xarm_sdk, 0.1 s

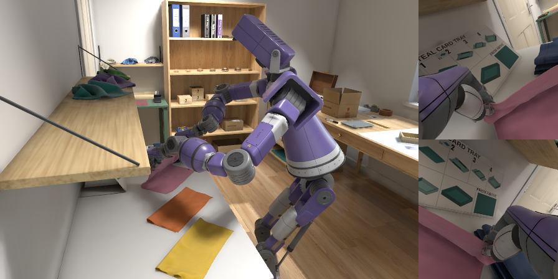R 536 -72 902, 33 6 -94, 92 -24 30, 0, tips 14 42 124, 21 49 125, 4 49 125, -13 47 122. L 601 135 902, 24 -23 -94, -90 32 -31, 0, tips 14 -43 124, 22 -51 126, 5 -49 124, -13 -47 121. Base. Camera 235 1293 1460, 10 -94 -33, -99 -11 2
right.set_servo_cartesian([535.6, -72.4, 902.0, 162.1, -7.6, 77.8])
right.set_gripper_position(0)
right.move_thumb(14.4, 41.6, 123.8)
right.move_index(21.2, 49.5, 125.4)
right.move_middle(3.5, 49.1, 124.6)
right.move_ring(-12.7, 46.7, 121.8)
left.set_servo_cartesian([600.6, 135.0, 902.3, -162.1, -7.5, -112.4])
left.set_gripper_position(0)
left.move_thumb(14.5, -43.3, 123.9)
left.move_index(21.6, -50.8, 125.7)
left.move_middle(4.8, -49.2, 124.4)
left.move_ring(-12.6, -46.6, 121.4)
base.move(0.0, 0.0, 0.0)

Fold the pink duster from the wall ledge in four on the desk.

right.set_servo_cartesian([516.7, -66.9, 892.3, 157.7, -7.3, 78.4])
right.move_thumb(19.8, 74.0, 106.6)
right.move_index(18.6, 27.5, 114.4)
right.move_middle(4.7, 41.2, 120.3)
right.move_ring(-12.7, 47.2, 121.9)
left.set_servo_cartesian([581.9, 140.7, 892.6, -157.7, -7.1, -113.0])
left.move_thumb(19.6, -76.1, 106.3)
left.move_index(19.0, -29.6, 115.2)
left.move_middle(5.0, -39.5, 119.5)
left.move_ring(-12.6, -46.5, 121.4)
base.move(-0.1, 0.0, 0.0)
